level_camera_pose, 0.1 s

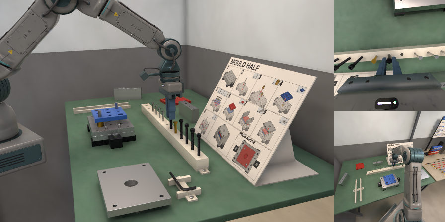R 5 327 1040, 0 100 0, -32 0 95, 16. Base. Camera 1263, -1 29 96, 100 3 0
R501582510500600500468500595016 B500500500

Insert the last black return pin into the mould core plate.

R501576510500600500468500595000
